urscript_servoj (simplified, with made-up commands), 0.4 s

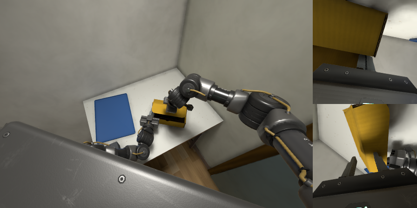R joints 67 -1 -90 79 -62 -40 57, 542 82 195, 38 23 -90, -91 -11 -41, 50. L joints 11 12 -67 68 64 -12 33, 537 180 89, 98 12 -17, -12 99 0, 2. Torso joints 922. Base. Head 18 56. Camera 118 22 826, 53 17 -83, 30 -95 0
right: servoj([1.1625, -0.0108, -1.5714, 1.3729, -1.0809, -0.7023, 0.9895])
right: rq_move(138)
left: servoj([0.1849, 0.2125, -1.1758, 1.1806, 1.1150, -0.2164, 0.5734])
left: rq_move(251)
set_torso([0.922])
set_base([0.000, 0.000, 0.0000])
set_head([0.3086, 0.9768])

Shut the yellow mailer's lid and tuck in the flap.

right: servoj([1.1216, -0.0179, -1.6130, 1.2724, -0.9477, -0.6716, 0.8684])
right: rq_move(198)
left: servoj([0.1894, 0.2127, -1.1726, 1.1902, 1.1113, -0.2338, 0.5602])
left: rq_move(255)
set_base([0.000, 0.000, 0.0003])
set_head([0.3059, 0.9766])
